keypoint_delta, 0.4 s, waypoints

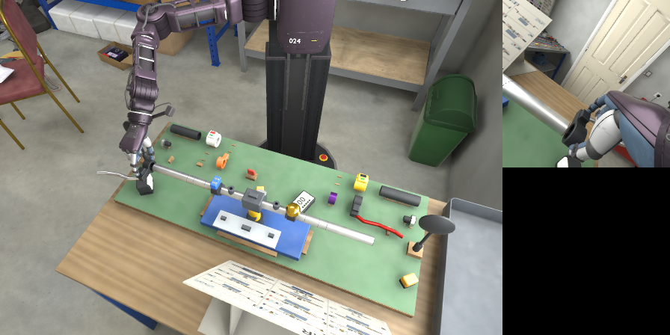R -333 715 547, 4 97 -26, -38 -22 -90, 37, tips 12 6 104, 13 74 105, 5 38 53, -8 35 47, -18 35 43. Base. Camera 1725, -4 80 59, 100 5 0

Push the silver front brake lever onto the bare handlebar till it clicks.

R515498492474498501486507529t501521498i501478498m500500500r500500500l500500500 B500500500
